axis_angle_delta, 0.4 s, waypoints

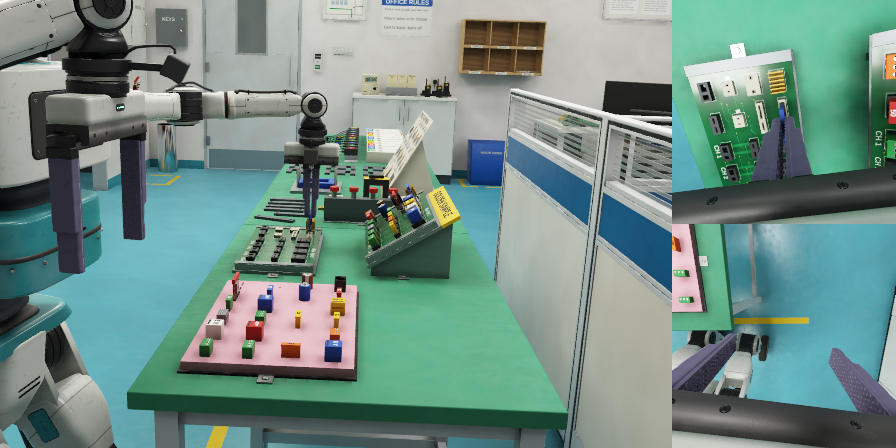R 360 -301 1061, 0 0 -100, 0 -100 0, 128. L 374 669 891, 0 0 -100, 99 15 0, 5. Base. Camera 753 -1013 1280, -18 96 -24, 98 19 3

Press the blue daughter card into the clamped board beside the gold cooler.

left position: 0.0 -0.1 -0.8; rotation: 0.06 1.00 0.00 0.7; gripper: 0.0
base: 0.0 0.0 0.0
